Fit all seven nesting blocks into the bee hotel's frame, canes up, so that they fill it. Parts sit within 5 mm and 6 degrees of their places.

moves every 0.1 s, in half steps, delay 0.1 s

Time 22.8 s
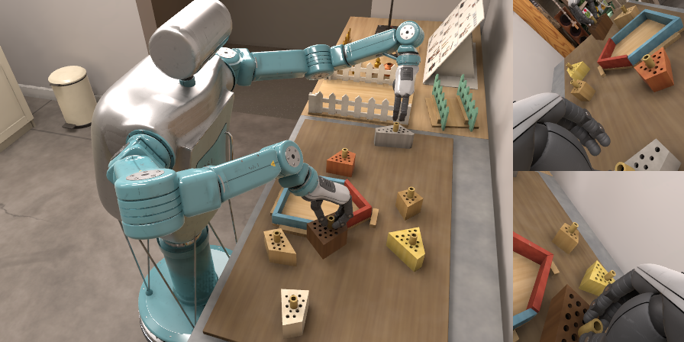C539 R525678427501600500599499514008t516535624i523559625m506556625e451611373 L591679529500600501517499599029t515475625i524431625m506431625e536655570

R455500599502438499500e520500510
R457500598500438500500e531500515
R458500596503442501500
R465500580503452501500
R475500560502462499500
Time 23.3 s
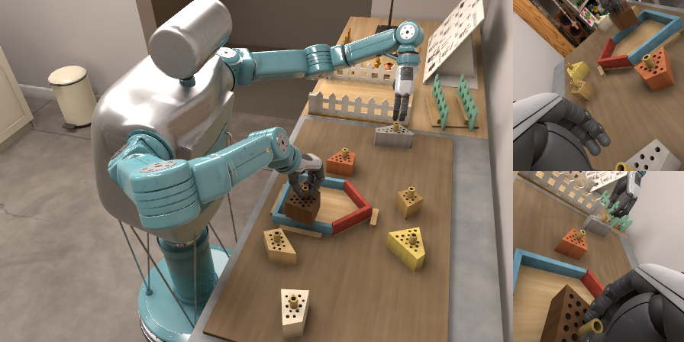C539 R514678452501600501578498563008t516535624i523559625m506556625e459609377 L591679529500600501517499599029t515475625i524431625m506431625e536655570

R486506533500478500500
R493510511
R498508501
hold
hold
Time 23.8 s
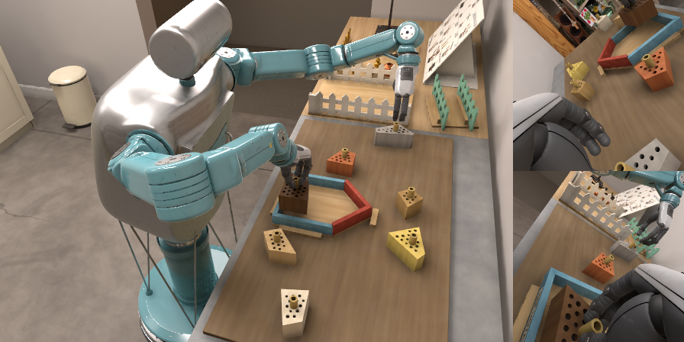C539 R511680458501600501568498573008t516535624i523559625m506556625e461610379 L591679529500600501517499599029t515475625i524431625m506431625e536655570

hold
R503504497503500501500 L501520502498500501500t500497499
R505508496505500502500 L503540501t500493499i500502500m500502500
R506510498 L503544501t500496500
R502510499 L500536500499500498500t500496500i500504500m500505500
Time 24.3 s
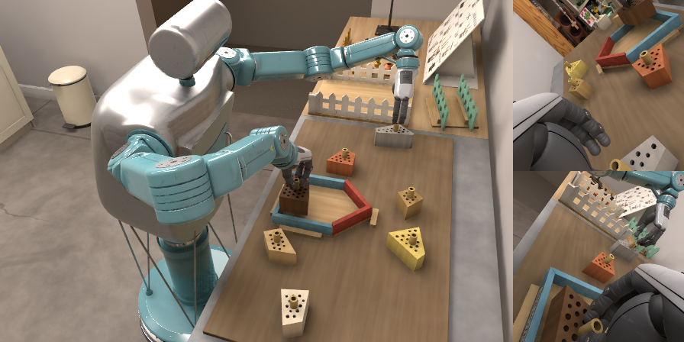C539 R512681458500600504568497573008t516535624i523559625m506556625e462612378 L592685529499600500517500599024t515472624i524432625m506432625e536658571

R500510500t499507498 L498526501t500497500i500504500m500505500
R498514501 L500520500t500496500i500504500m500505500
R495522498 L502512499t500496500i500505500m500505500
R492528496 L500508500t500496500i500505500m500505500
R492524496 Lt499496500i500505500m500505500
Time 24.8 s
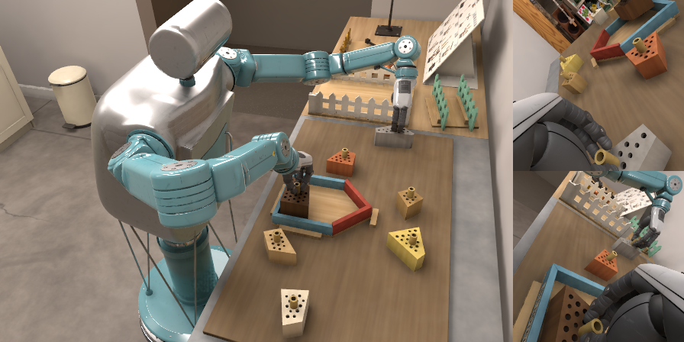C539 R511685458500600504569497573008t515535624i523559625m506556625e463613378 L592690529500600500517500599013t516467624i524438625m506439625e535661571

R495518498 Lt499501500i500505500m500505500
R497512499 Lt500499500i500501500m500501500
R497508499 Lt500494498i500501499m500502499
R497504499 L500500500t501489497i499502499m500502498
R497502499t500505499m500497499
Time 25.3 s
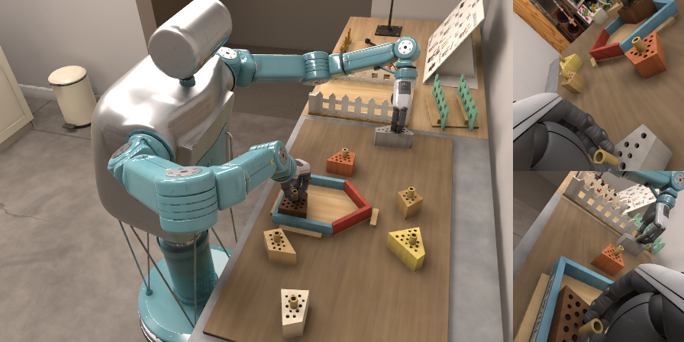C539 R510689457500600504569497573008t515535624i523559625m506556625e463615377 L592691529500600500517500599009t515466625i524441625m506442626e535661572

R497500499t500502500i500499500m500499500 Li499504499m500504498
Rt500499500i500501500m500501500
Rt500498500i500501500m500501500
Rt500498500i500502500m500502500
R500500500t500497500i500502500m500503500
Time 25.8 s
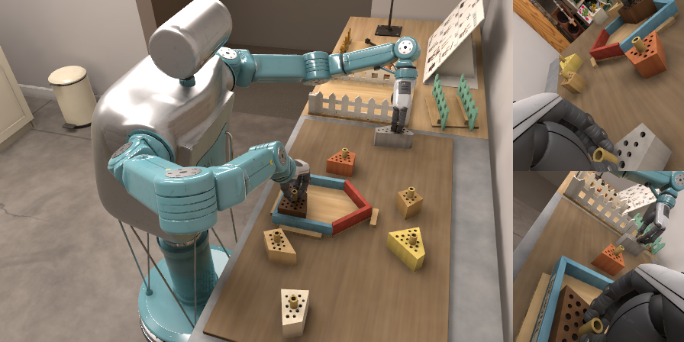C539 R510689457500600504569497573011t515533624i524561626m506558626e463615377 L592691529500600500517500599008t515465624i524441625m507441625e535661571

R500498500t500494500i500506500m500508500
R500488500t500491500i500509500m500514499 L500492500
R500474500i500507500m500510500 L500484500
R500458500e485484499 L500470500
R500450500 L500458500
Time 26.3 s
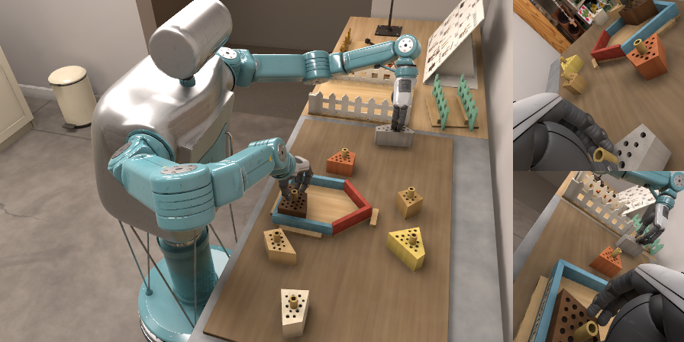C539 R510684457500600504569497573031t515524624i524570626m506571625e461613377 L592687529500600500517500599008t515465624i524441625m507441625e535659571

R500466500 L500448500
R500486500 L500450500
L500468500
hold
Rm501499500
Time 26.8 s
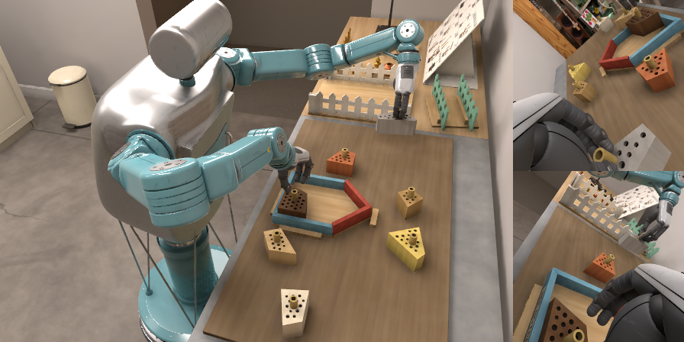C539 R510680457500600504568497573032t515524624i524570626m506571625e459611377 L592678529500600500517500599008t515465624i524441625m507441625e536655570

hold
R499500496 L499498498500498500500
R492496477500502500500 L491496486500486500500
R481492454500504500500 L479494471500472500500
R467490427498506501500 L465490455501458502500
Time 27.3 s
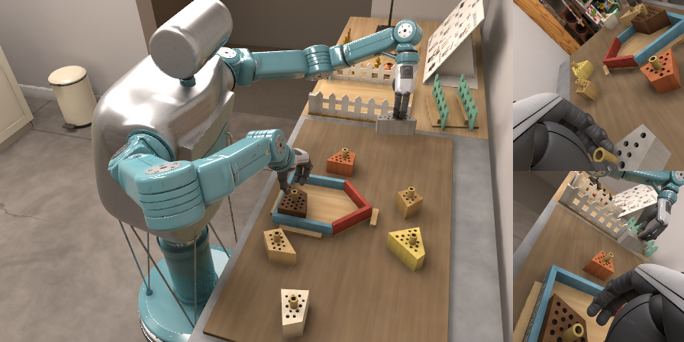C539 R508679452500600504570497572031t515523624i524570626m507570625e454612374 L590677526500600500507500600008t515465624i524441625m507441625e535658573

R459488409498506501500 L456486443499448503500
R453484404498506501500e386550449 L452486438498442501500e480524535
R451484405498506501500e386560460 L452486437498442501500
R448486408498506501500e386568471 L452486438498442501500
R445486411498508501500 L454486438498440501500
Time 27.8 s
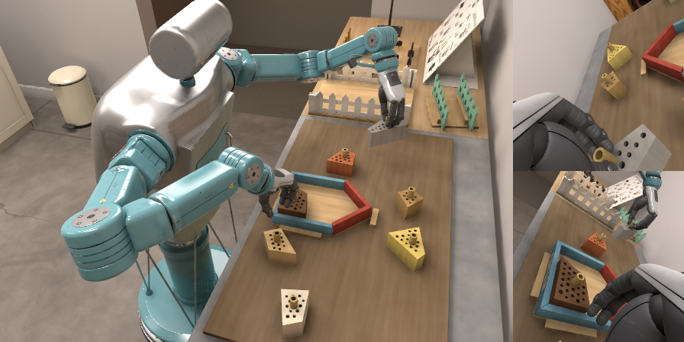C539 R496675428501600503574498567031t515523624i524570626m507570625e425626362 L578674511500600500457500591008t515465624i524441625m507441625e531664579

R442486415496508501500 L452486438498440501500
R440484415496506501500 L452486438498442501500
R439484418496506501500 L454486438499442503500
R440486422496506501500 L454486436499442503500
R447488434497506503500 L454490436498440501500e526470431
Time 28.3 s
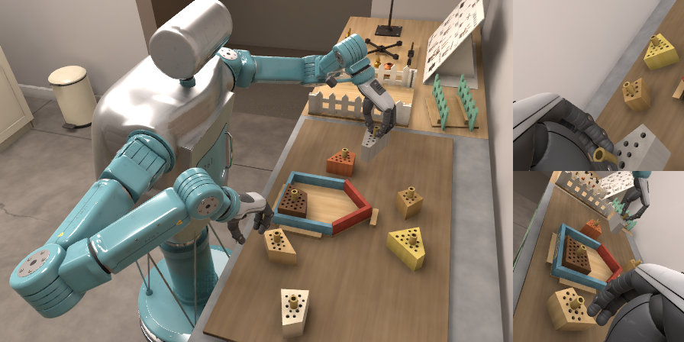C539 R479671404501600501578499562031t515523624i524570626m507570625e400647364 L564670492500600499414500551008t515465624i524441625m507441625e535663568

R459492451499504503500 L454498438498440501500e525450434
R477494472 L455506440500440500500e521442429
R492498490498502501500 L452514438500442500500e516444414
L453518438498442501500e509436412
L454518438498442501500e502414410
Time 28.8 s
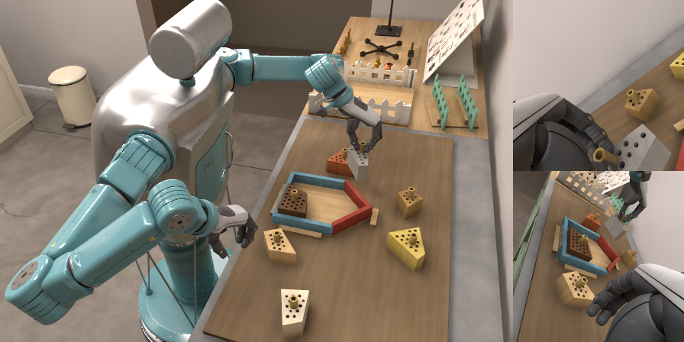C539 R475670399500600500579500561031t515523624i524570626m507570625e395654366 L552674476501600499400501500008t515465624i524441625m507441625e540649548

L454516438500440500500e490402406
L456516441499442498500e478414402
L464514451497450499500e473440412
L472510463497462499500e475466430
L484504480498480501500e485484463
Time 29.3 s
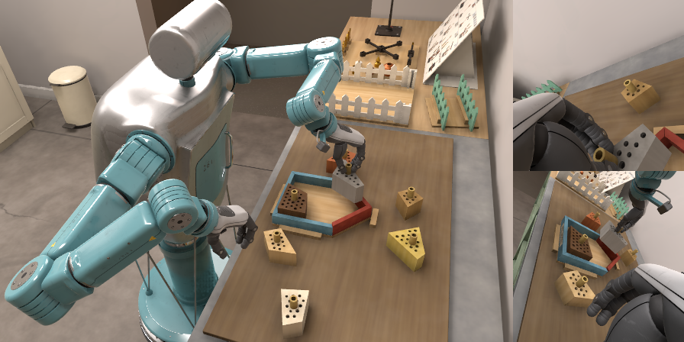C539 R475670399500600500579500561031t515523624i524570626m507570625e396654366 L543677464502600499409502459008t515465624i524441625m507441625e535630525

Le493494487
L500500500
L502502499500500500500
hold
hold
